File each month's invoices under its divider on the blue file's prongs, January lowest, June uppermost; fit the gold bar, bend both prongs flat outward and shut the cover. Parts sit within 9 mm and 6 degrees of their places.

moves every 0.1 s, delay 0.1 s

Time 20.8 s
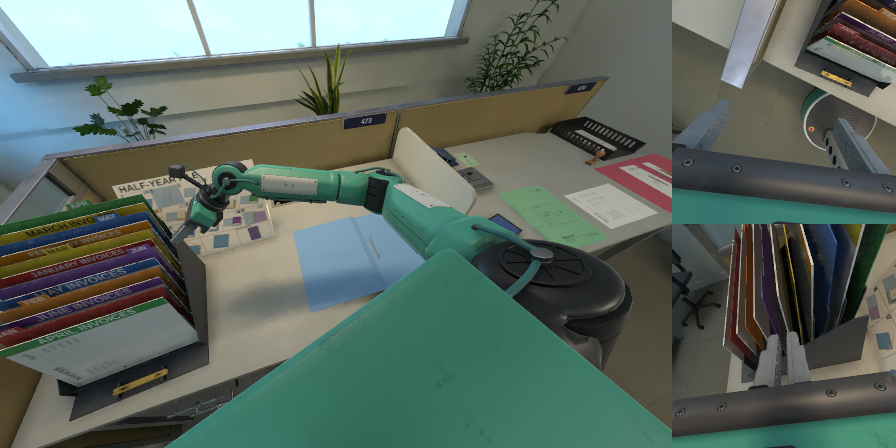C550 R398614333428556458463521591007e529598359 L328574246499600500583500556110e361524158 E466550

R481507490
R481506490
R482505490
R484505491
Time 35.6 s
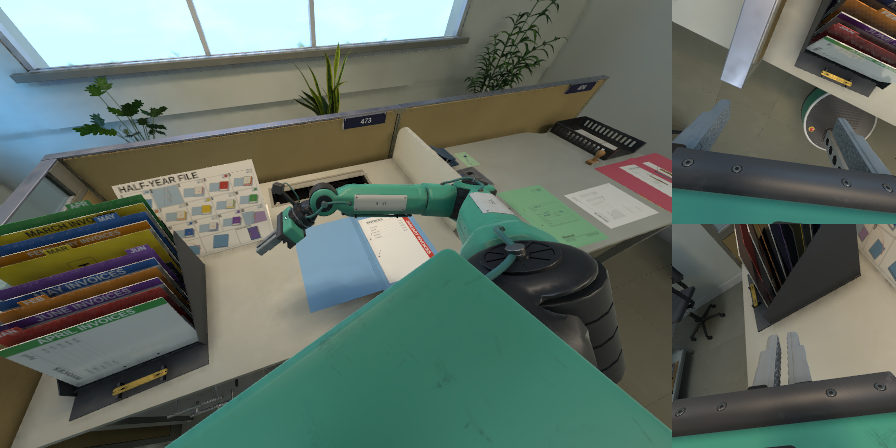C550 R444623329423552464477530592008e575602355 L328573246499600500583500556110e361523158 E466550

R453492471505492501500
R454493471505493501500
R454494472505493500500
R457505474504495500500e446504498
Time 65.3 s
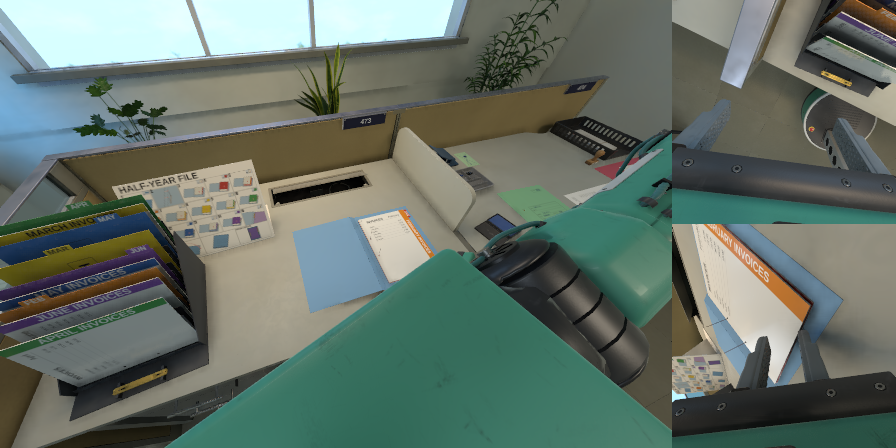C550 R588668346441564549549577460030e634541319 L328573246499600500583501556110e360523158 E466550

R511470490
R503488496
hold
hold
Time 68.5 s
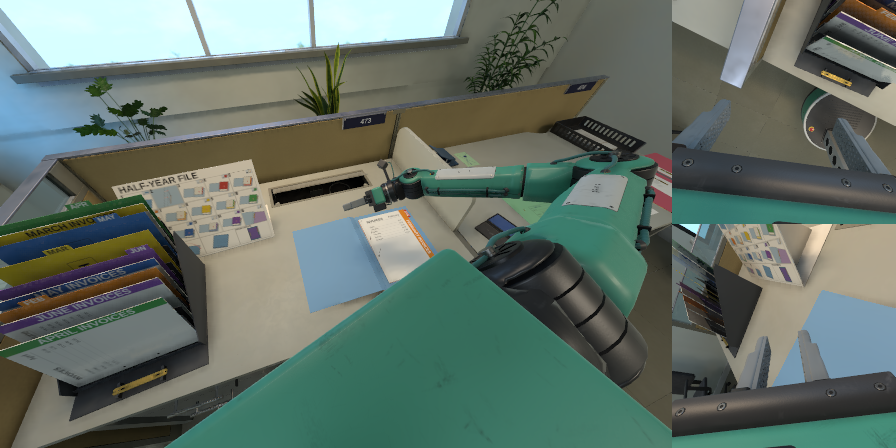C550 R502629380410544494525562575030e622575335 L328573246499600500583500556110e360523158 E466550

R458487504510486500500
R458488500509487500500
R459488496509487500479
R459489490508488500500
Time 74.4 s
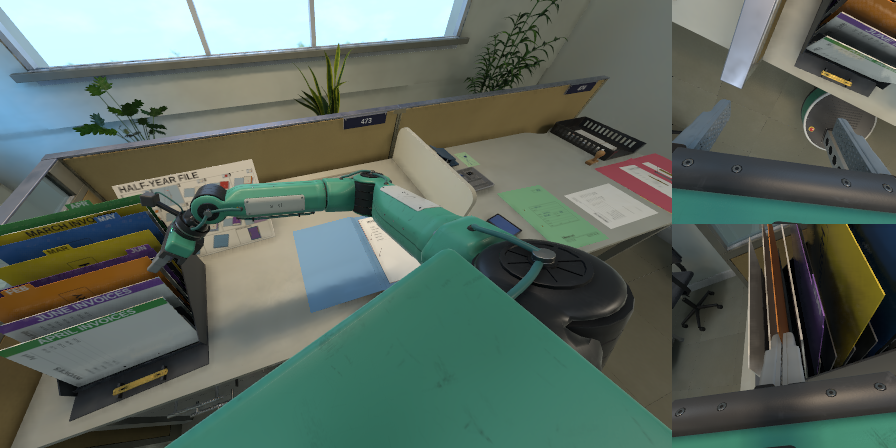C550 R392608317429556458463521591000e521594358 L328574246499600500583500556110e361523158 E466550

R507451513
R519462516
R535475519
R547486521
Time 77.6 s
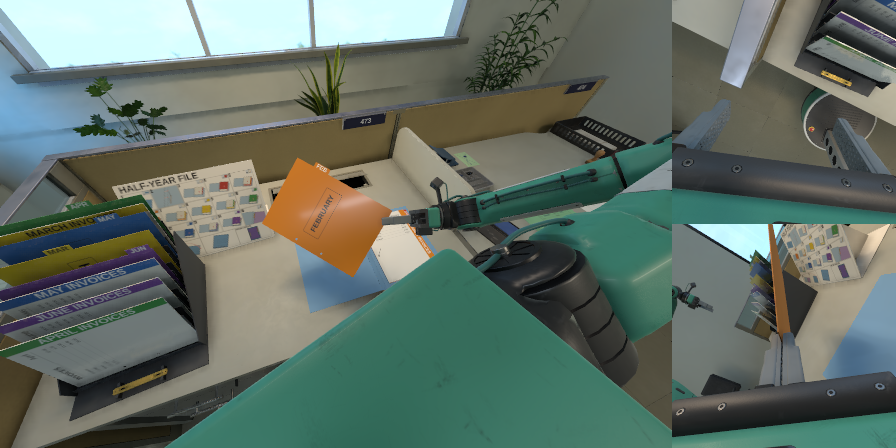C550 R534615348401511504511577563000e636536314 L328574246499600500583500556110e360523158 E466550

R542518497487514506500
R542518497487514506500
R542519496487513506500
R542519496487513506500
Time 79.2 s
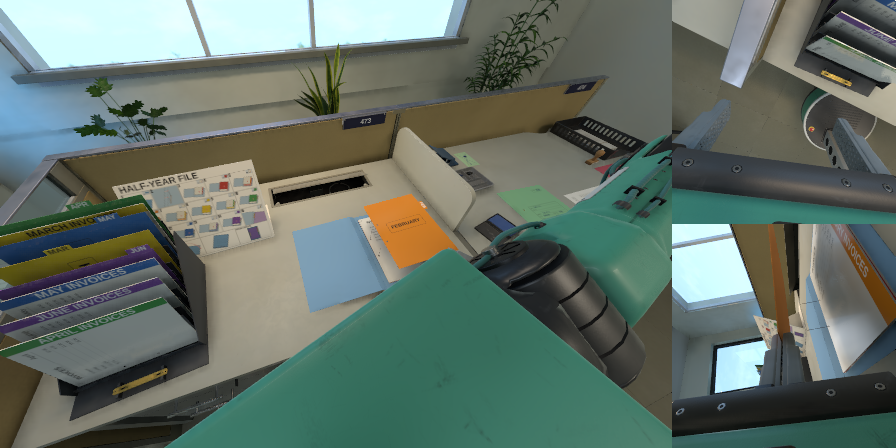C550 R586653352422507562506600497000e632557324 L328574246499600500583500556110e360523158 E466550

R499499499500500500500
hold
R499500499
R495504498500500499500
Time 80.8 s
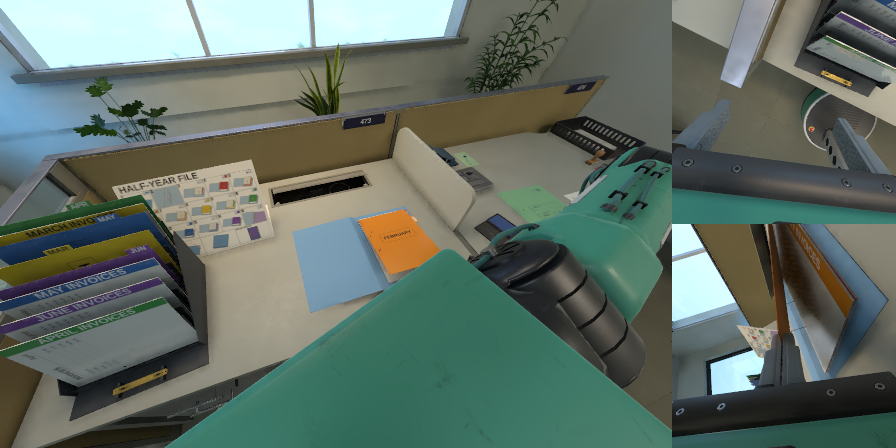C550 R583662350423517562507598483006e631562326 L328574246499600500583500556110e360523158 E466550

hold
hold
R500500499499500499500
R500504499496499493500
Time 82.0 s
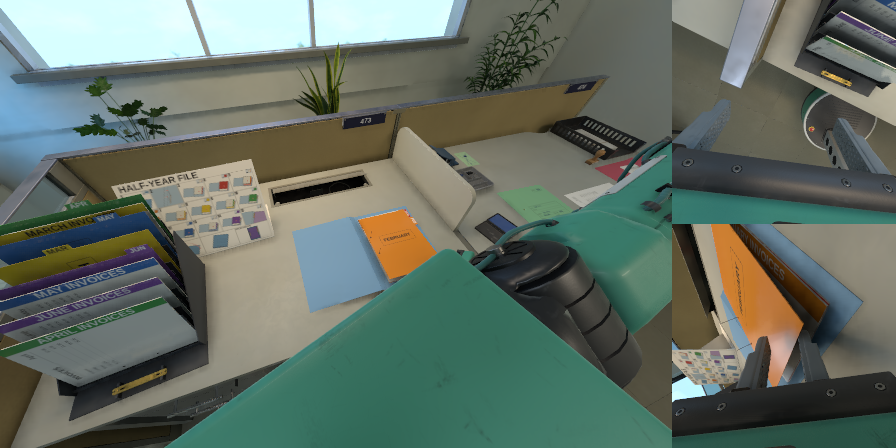C550 R583670350439561550547579461030e635546319 L328573246499600500583500556110e360523158 E466550

R518496485
R521477483
R518462485
R510470490
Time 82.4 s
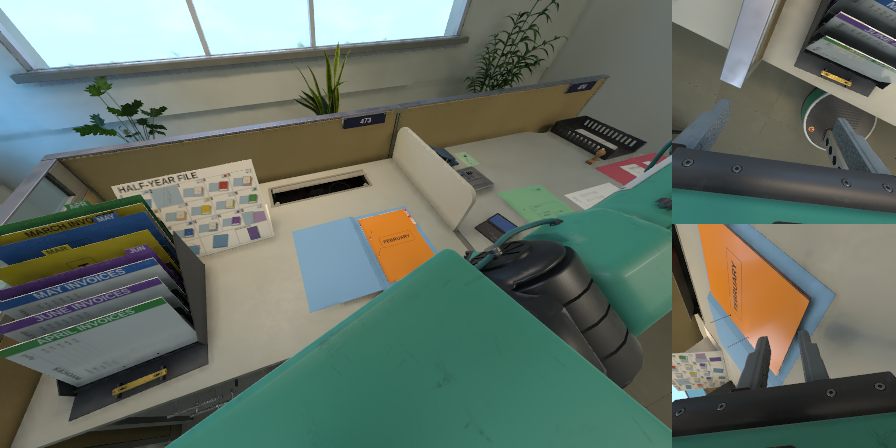C550 R590662344441564548550576460030e636535314 L328573246499600500583501556110e360523158 E466550

R503488496
hold
hold
hold
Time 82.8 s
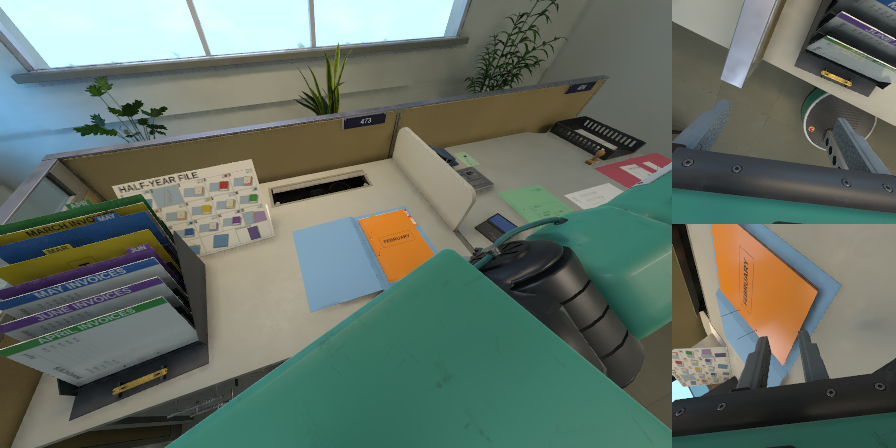C550 R591660343440564548550577460030e636533312 L328573246499600500583501556110e360523158 E466550

hold
R500499498
hold
R500500499
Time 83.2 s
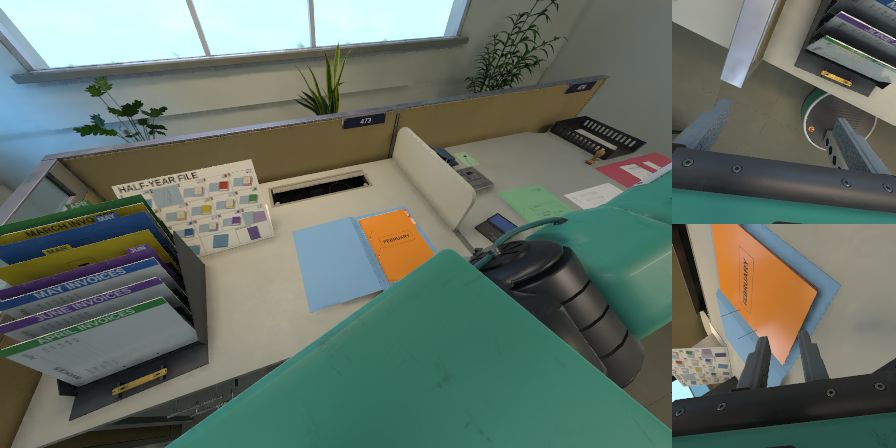C550 R591660343440564548550577460030e636533312 L328573246499600500583500556110e360523158 E466550

hold
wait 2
R481491510504493500500
R462484520509487500500
R453480526511484500500
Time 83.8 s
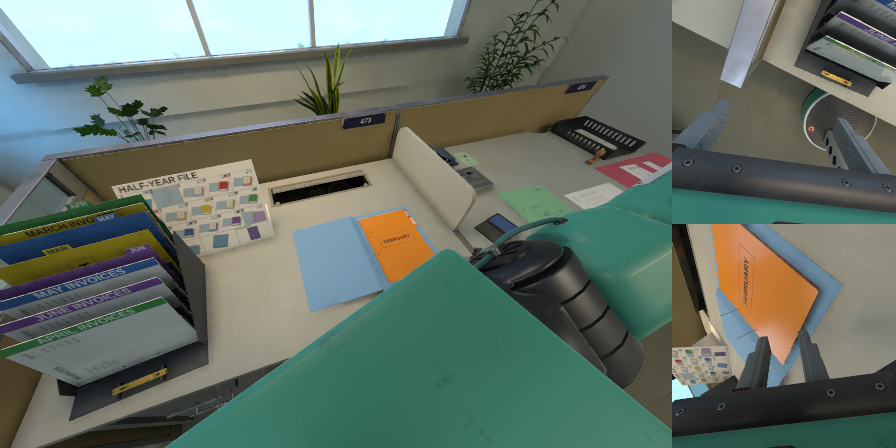C550 R585657346437562547552578466030e636533312 L328573246499600500583500556110e360523158 E466550

R453480525511483501500
R453479525511483501500
R454480525511484500500
R454480525510484500500
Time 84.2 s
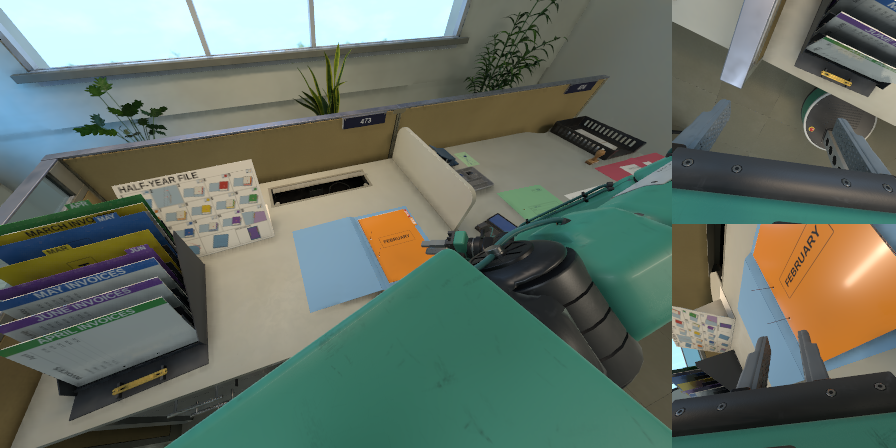C550 R566649357427555540557582492030e636534313 L328573246499600500583500556110e360523158 E466550

R453480524510484501500
R454480524511483501500
R454481524511483501500
R455481524511484500500
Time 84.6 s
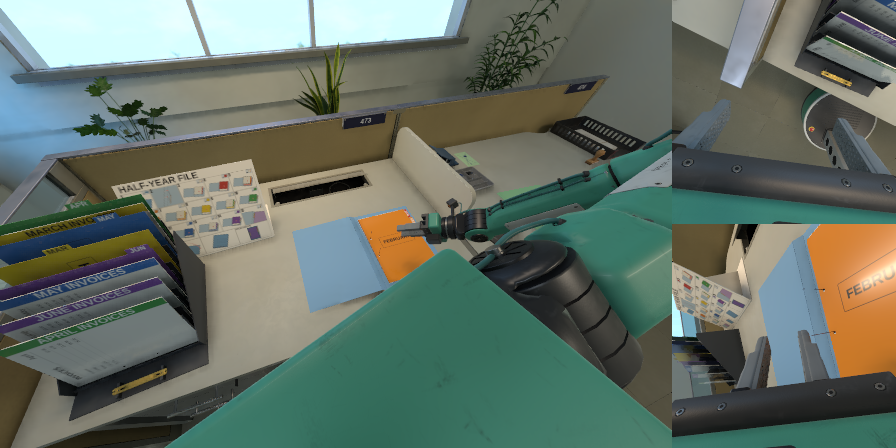C550 R546641367418550529556581519030e634540319 L328573246499600500583500556110e360523158 E466550

R455480524511484500500
R455480524511484501500
R454480524510484501500
R455481523510484501500
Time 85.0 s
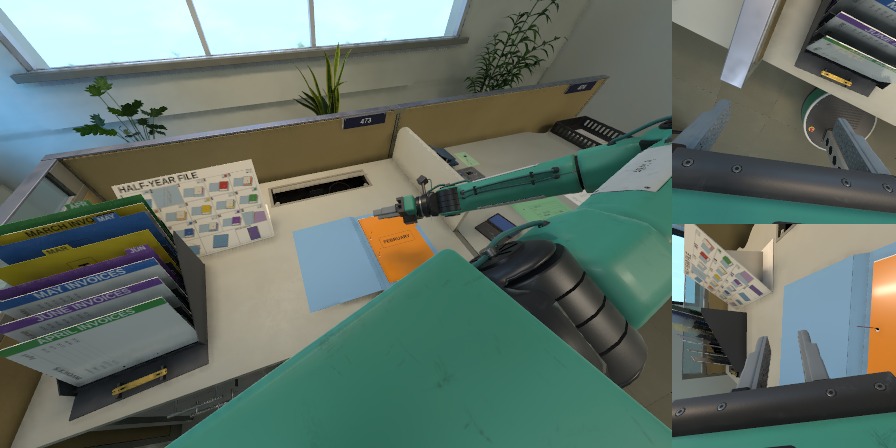C550 R527633378413546516548576543030e631550327 L328573246499600500583500556110e360523158 E466550

R456481524511484500500
R456481524511484500500
R456481524511484500500e475552522
R455481522511484500500e468545526
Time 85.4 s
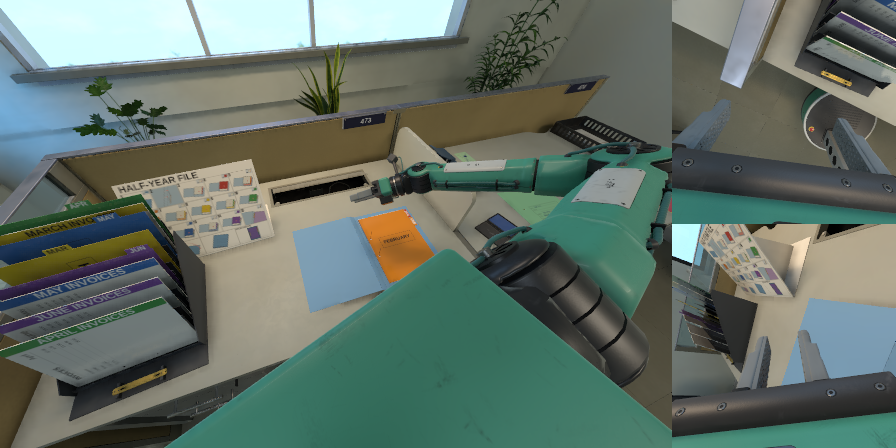C550 R506625389410544500533567567030e624571334 L328573246499600500583500556110e360523158 E466550

R454481520511484500500
R455483516510485500500
R456482513510486501500
R456483508509487501500
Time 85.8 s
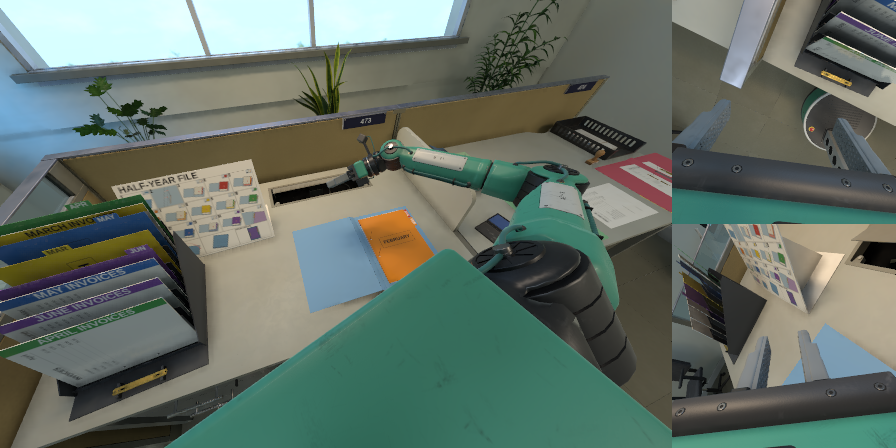C550 R489619396412545488518557580030e607586345 L328573246499600500583501556110e360523158 E466550

R455483504509487500479
R455484500509488500500
R456484497508489500500
R456486492507489500500
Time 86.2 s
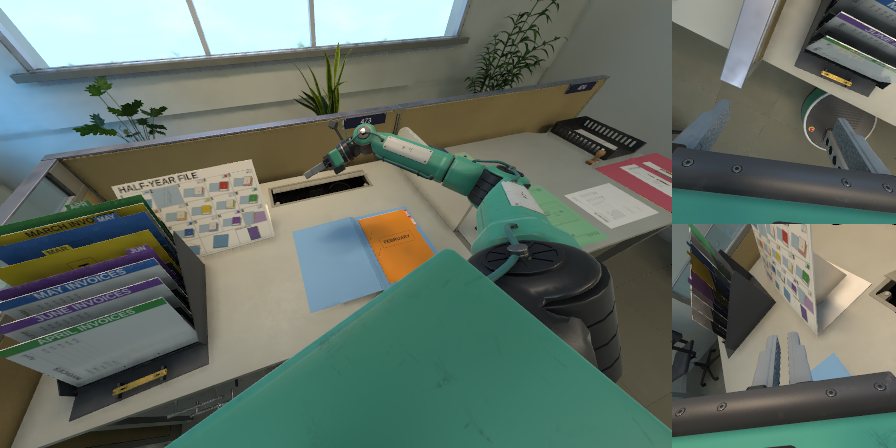C550 R470612398415547477502547588008e589591355 L328573246499600500583500556110e360523157 E466550

R456486487507490500500
R455486483506491501500
R456486479506491501500
R456488475505492500500
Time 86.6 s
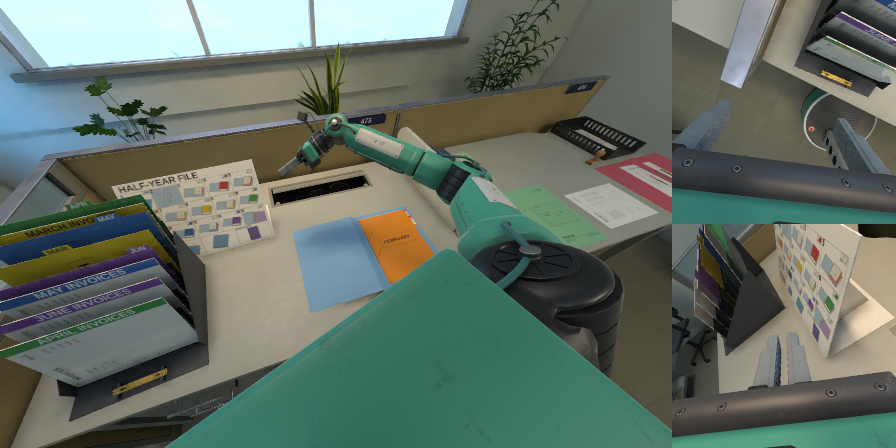C550 R451607392419549470489538592008e573591361 L328573245499600500583500556110e361524157 E466550

R456487472505493500500
R456488469505493500500
R456488468505493500500
R456489467504494500500
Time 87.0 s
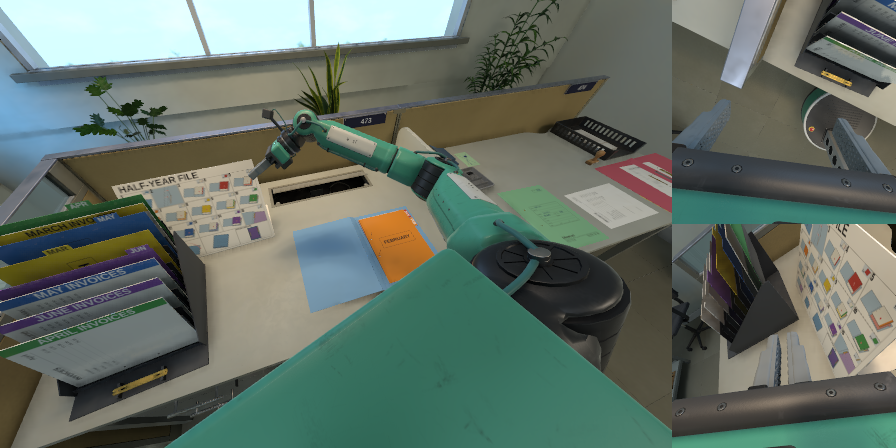C550 R432602381422552464479531593008e557590364 L328574245499600500583500556110e361524157 E466550

R456488468504494501500
R456488468504493501500e457491502
R456488468505493500500
R457489467505494500500
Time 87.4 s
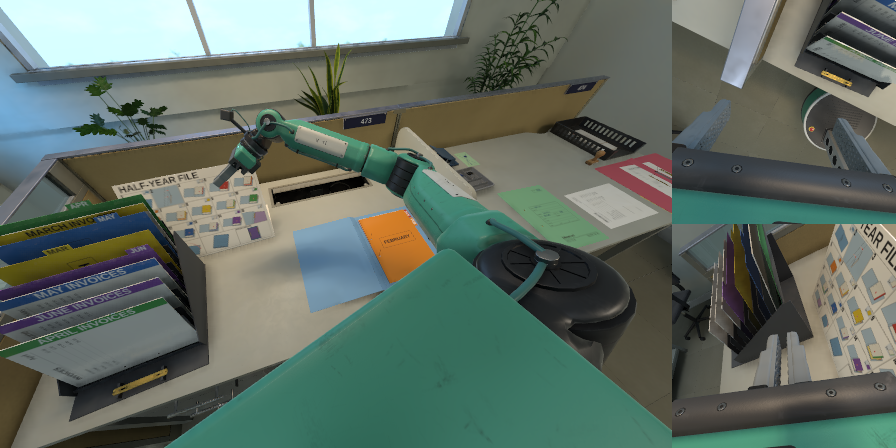C550 R413598367426554460469526592008e539587365 L328574245499600500583500556110e361524157 E466550

R458494468504494500500
R461509474502496501500
R468523480
R482520489
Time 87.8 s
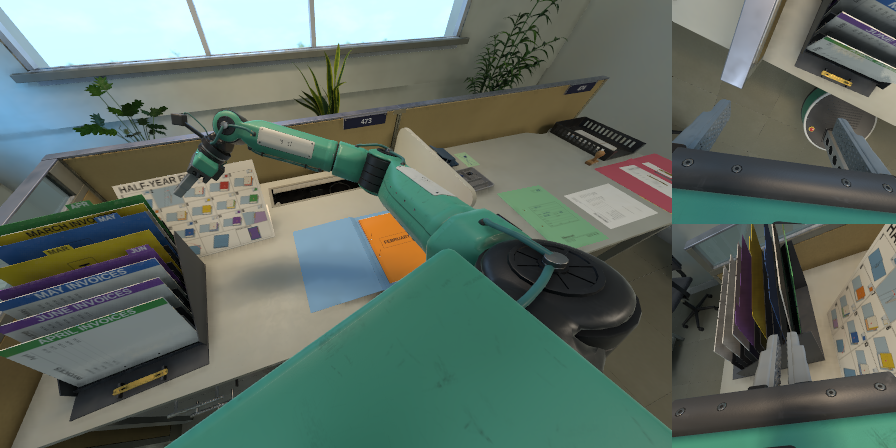C550 R395599356429556457463521590008e523587362 L328574245499600500583500556110e361524158 E466550

R495507496501500500500
hold
hold
hold
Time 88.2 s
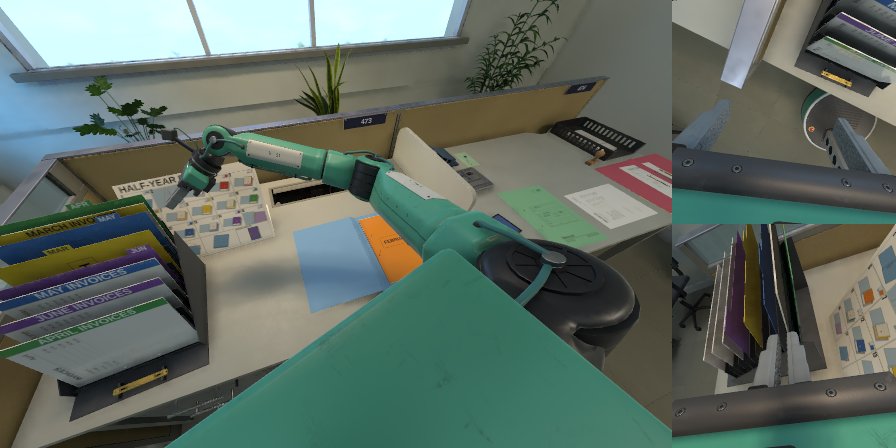C550 R392603354429556458463521590008e522588361 L328574245499600500583500556110e361524157 E466550

hold
hold
R502498501
hold
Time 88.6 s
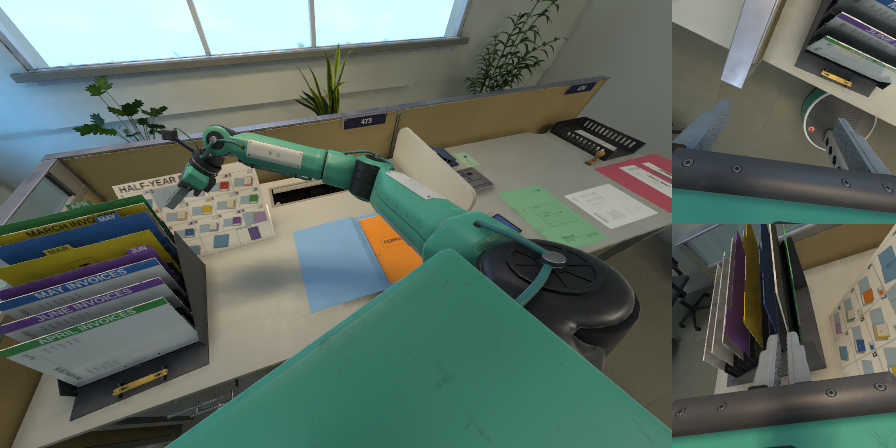C550 R392603354429557458463521590008e522588361 L328574245499600500583500556110e361524157 E466550

hold
hold
R495501497
R489503494
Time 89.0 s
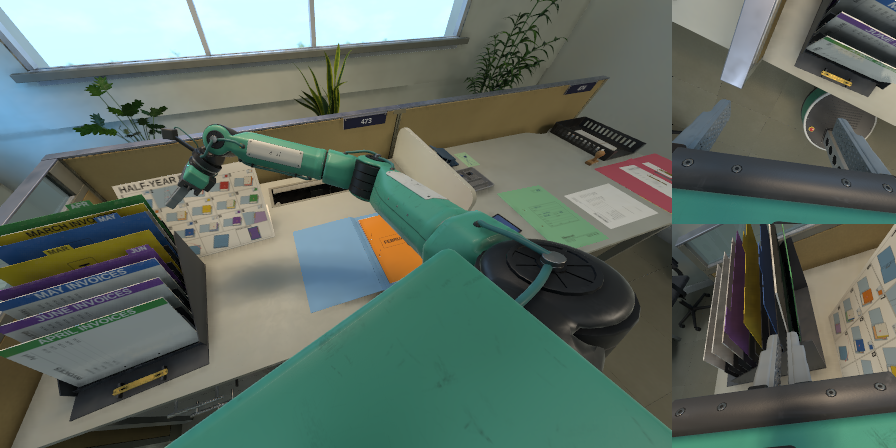C550 R392602354429556458463521590008e521588361 L328574245499600500583500556110e361524157 E466550

R487504491
R487503491500500501500
R485504491
R483505490
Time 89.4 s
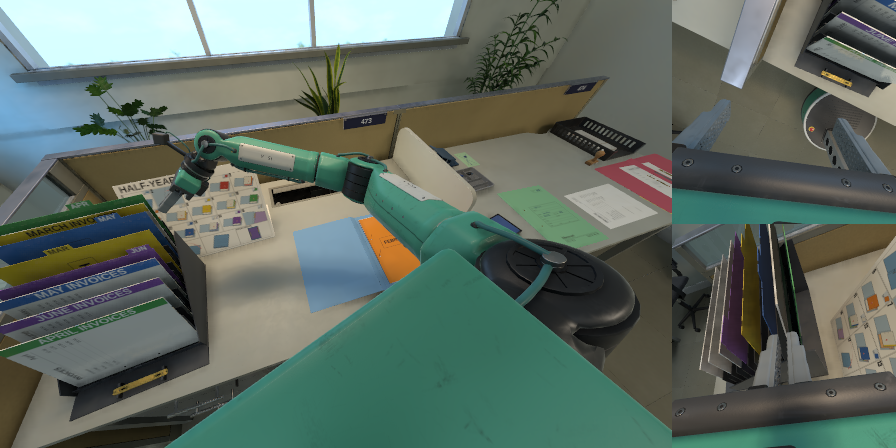C550 R385605350429556458462521590008e515589358 L328574245499600500583500556110e361524157 E466550

R482505490500501500500
R484505491
R491503494
hold
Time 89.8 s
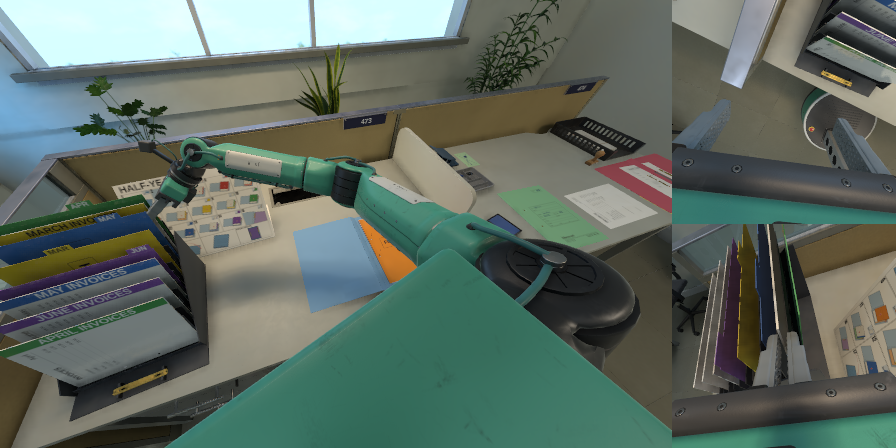C550 R378607347429556458463521591008e509589356 L328574245499600500583500556110e361524157 E466550

hold
R502498500
R501499500500500500492
hold
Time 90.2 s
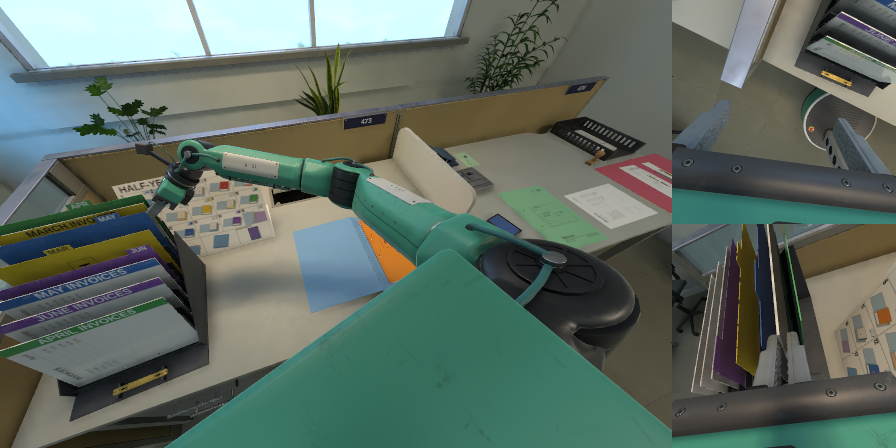C550 R378607347429556458463521591008e509589356 L328574246499600500583500556110e361524157 E466550

hold
hold
hold
hold
R500476504
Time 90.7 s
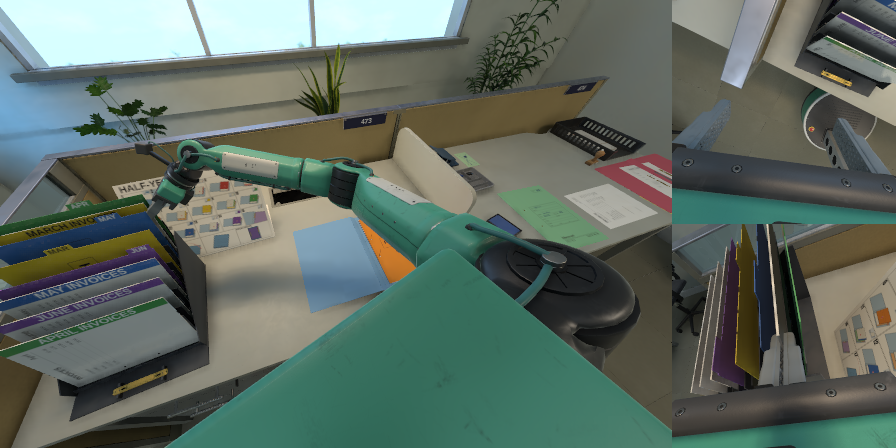C550 R378607347429556458463521591001e509589356 L328574246499600500583500556110e361524157 E466550

R498452508
R496439511
R498443511
R508450514
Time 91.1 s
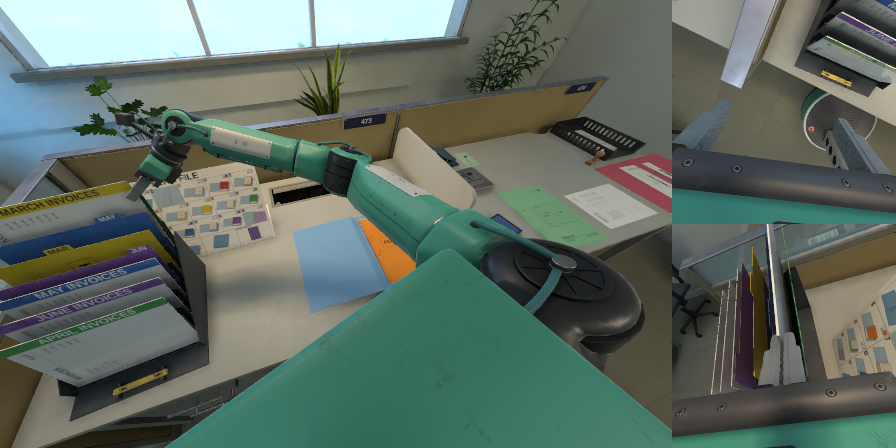C550 R376586351429557458463521591001e505577358 L328574245499600500583500556110e361524157 E466550

R520461516
R536475520
R548486521
R554493523
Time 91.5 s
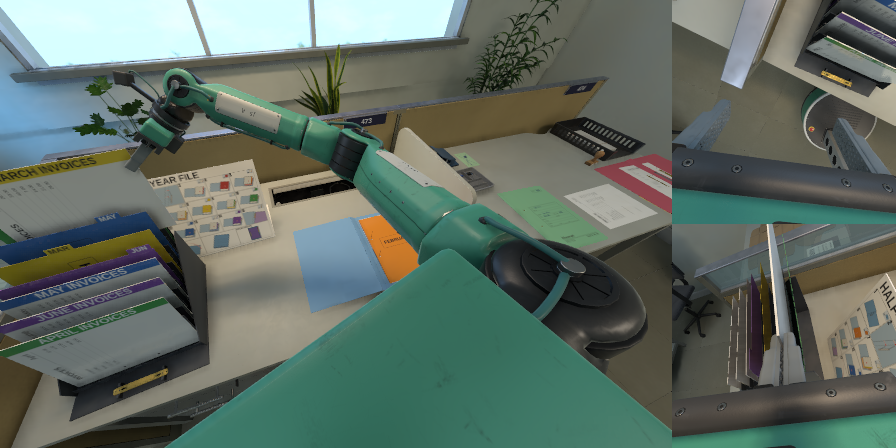C550 R392575360429557459464521591001e515572363 L329574246499600500583500556110e361524157 E466550

R554493522
R554493522
R554493522
R555494523
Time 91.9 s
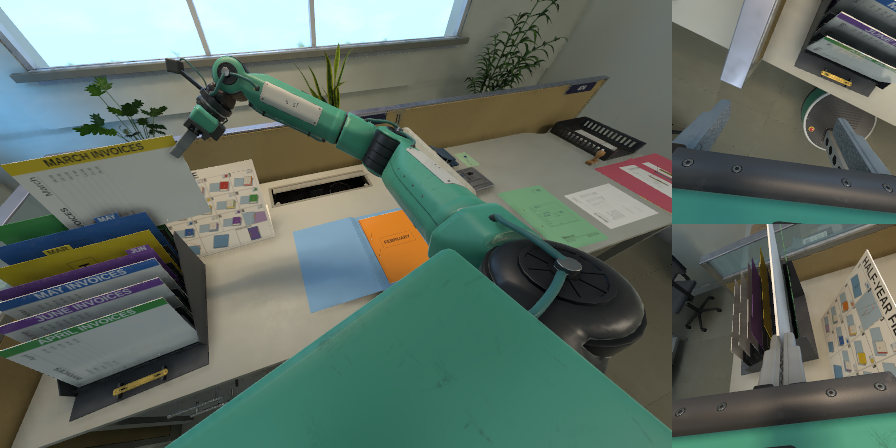C550 R414572369429557459464521591001e535574367 L328574245499600500583500556110e361524157 E466550

R555494523
R555494523
R554494523
R555494522
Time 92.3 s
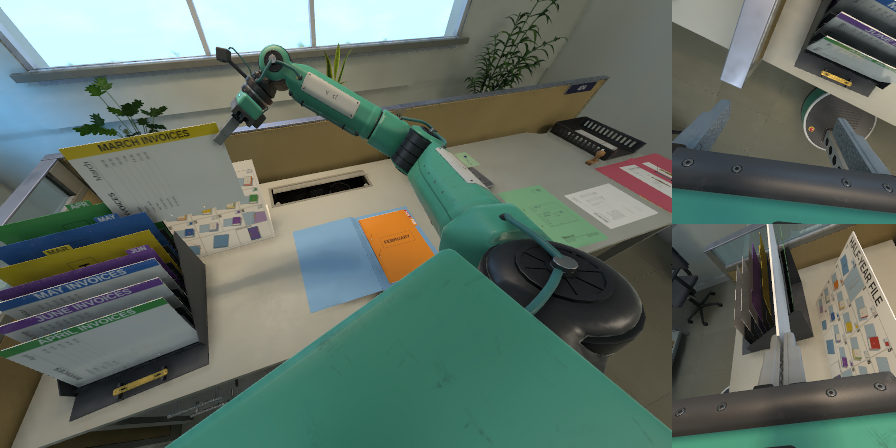C550 R433570378429556458463521591001e553575368 L328574245499600500583500556110e361524157 E466550

R555494522499500501500
R553497518498501502500
R552502512496504502500
R550510501493508503500
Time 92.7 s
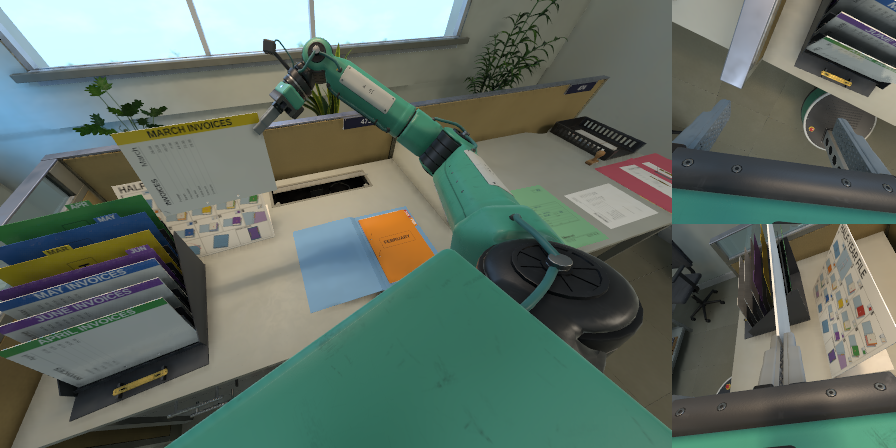C550 R455569385427554459465523591001e570576366 L328574245499600500583500556110e361524157 E466550

R548517491490511505500
R547521486487513506500
R547522485486514506500
R546523484487513506500e565494463
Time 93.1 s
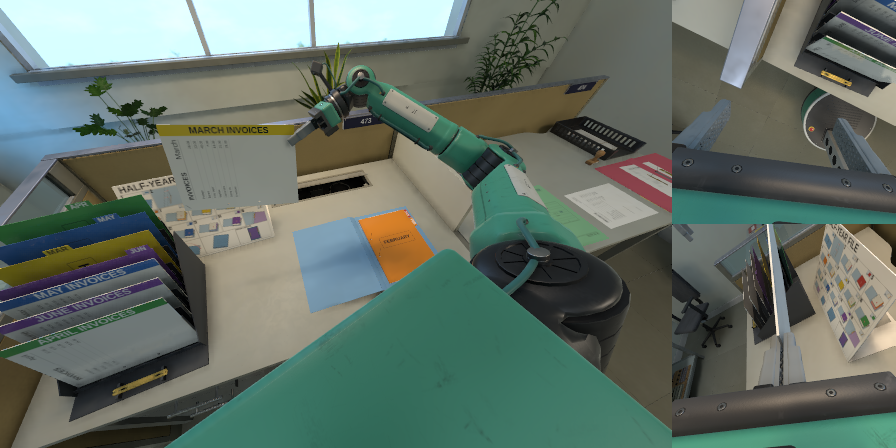C550 R474578381416542465480536591001e597580354 L328574245499600500583500556110e360524157 E466550

R546524484487513506500e561484461
R547523484487514506500
R547523484487514505500
R547524484487513505500
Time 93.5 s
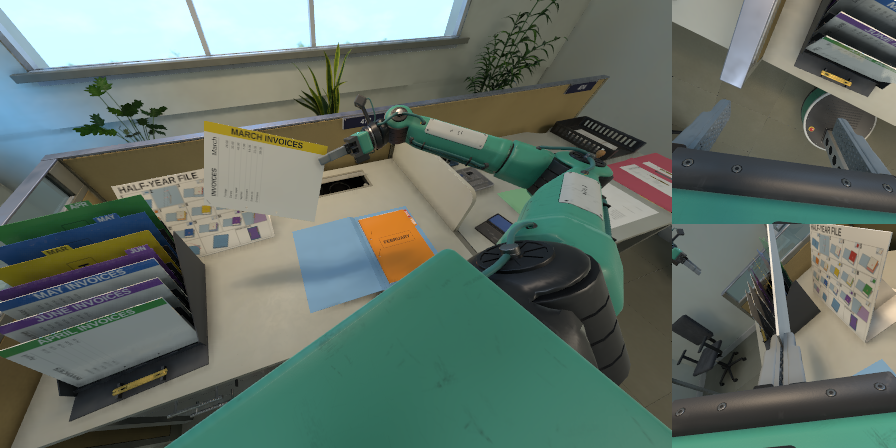C550 R493588374407528477495551586001e622569336 L328573246499600500583500556110e360524158 E466550

R546524484487512505500
R546524484487513505500
R546523484487513506500
R547523485487514506500e508465479
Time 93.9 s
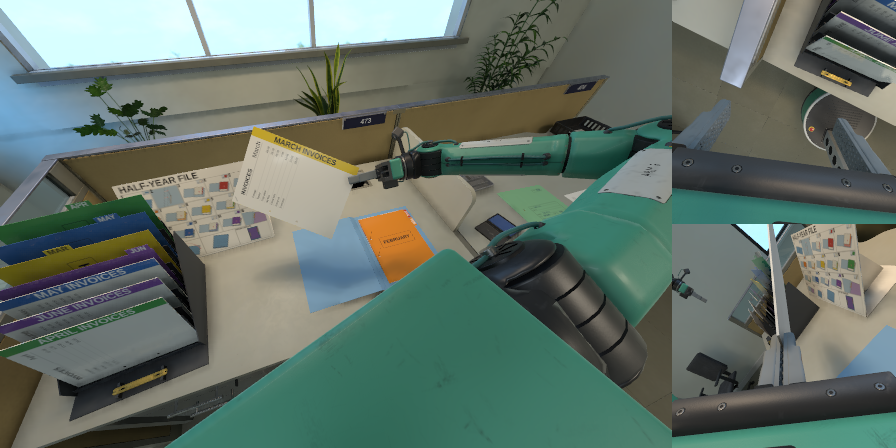C550 R512598368402518491505567574001e632544324 L328574246499600500583500556110e360523158 E466550

R547523485487514506500e507476481
R547524485487513506500
R546524484487513506500
R546525485487513506500
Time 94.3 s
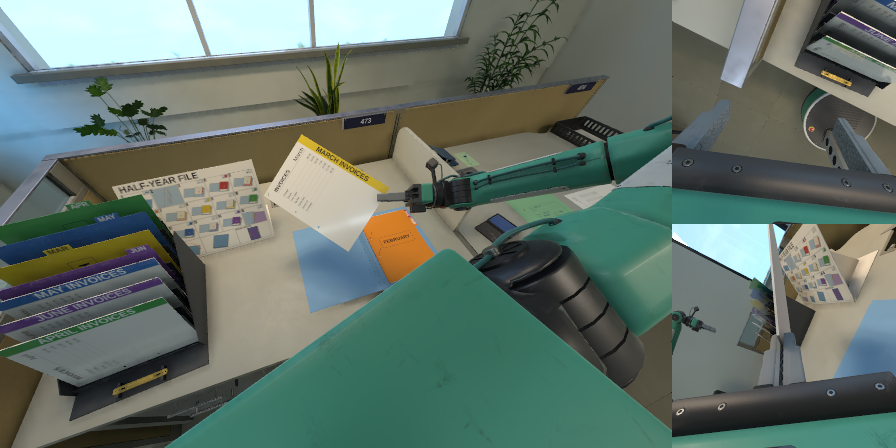C550 R532609363401509510513580558001e634535317 L328573246499600500583500556110e360523158 E466550

R546524485487513506500
R547524484487513506500
R547525484487513506500
R547526485487513506500
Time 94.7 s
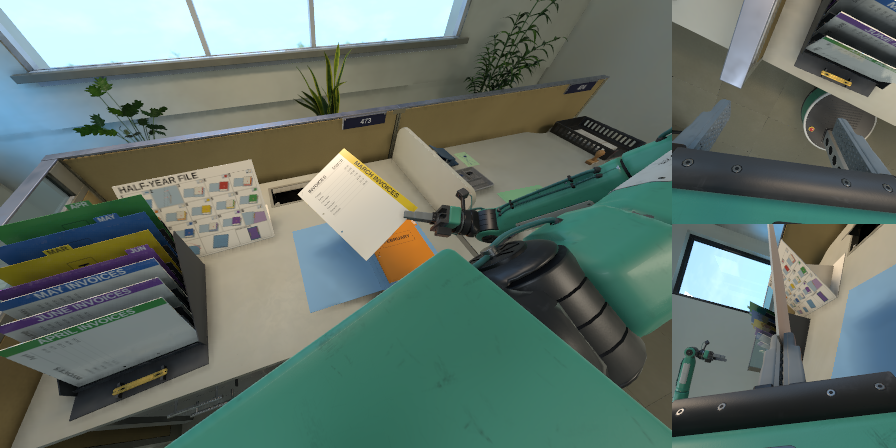C550 R555621356405505531517592536001e634532316 L328573246499600500583500556110e360523158 E466550

R547526485487513507500
R547526484487513507500
R547525484487513506500
R547526484487513506500
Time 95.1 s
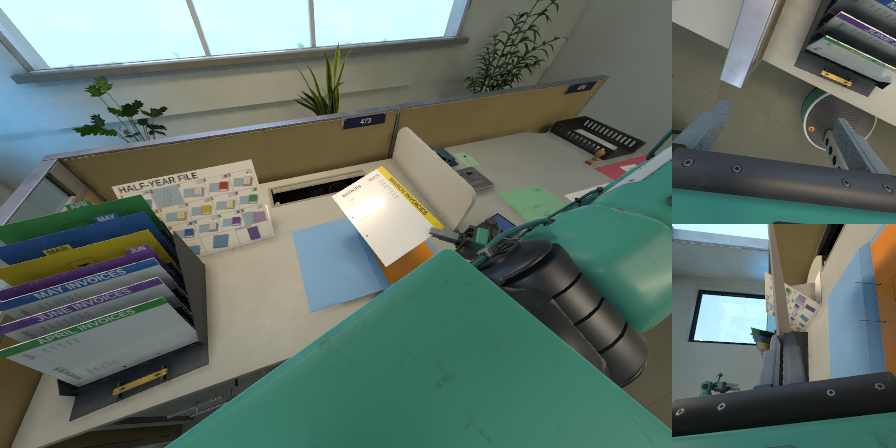C550 R575632350413505549514598515001e634537318 L328573246499600500583500556110e360523158 E466550

R546527485487513507500
R539529489488512507500
R528531496490510505500
R508536508494506504500
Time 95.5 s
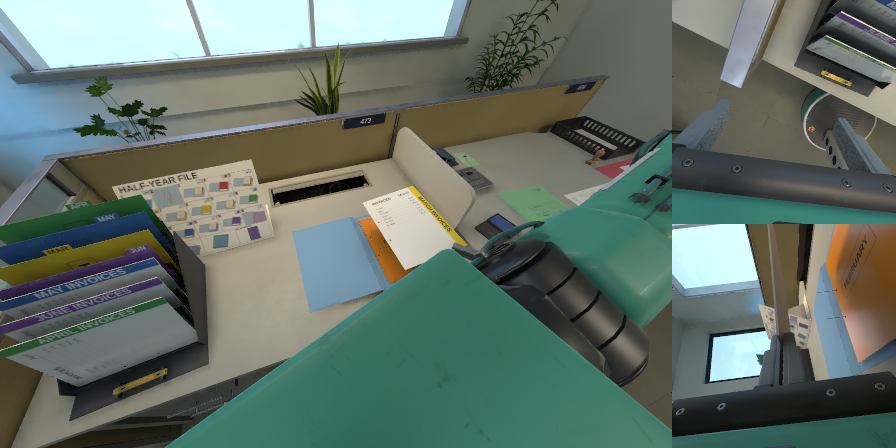C550 R589642347421508561509600499001e633546322 L328573246499600500583500556110e360523158 E466550

R490538517
R487525515
R493509506
hold
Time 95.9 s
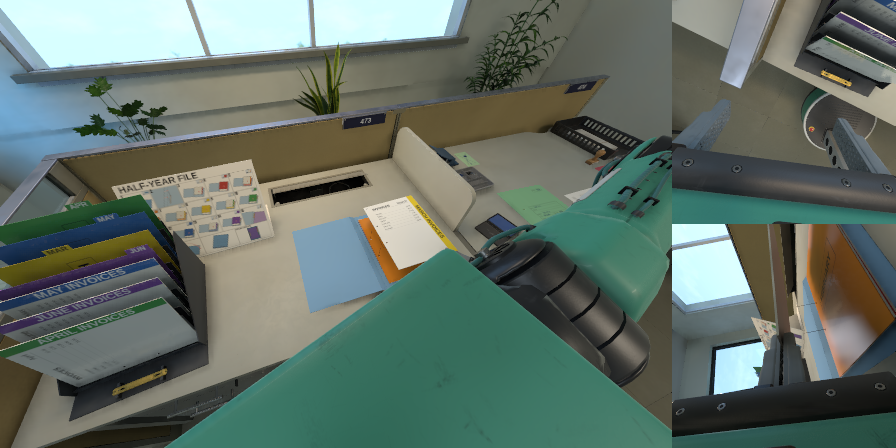C550 R586653352422507562507600497001e632557325 L328573246499600500583501556110e360523158 E466550

hold
hold
hold
hold
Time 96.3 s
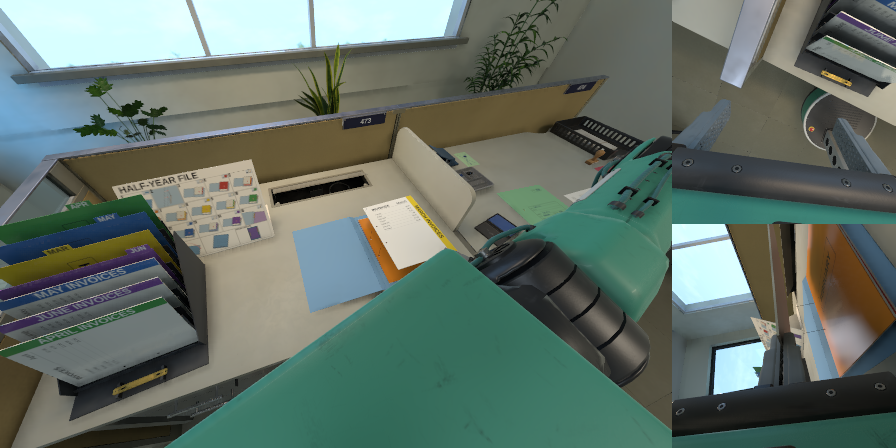C550 R586653352422507562507600497001e632557325 L328573246499600500583500556110e360523158 E466550

R499499499
hold
hold
hold
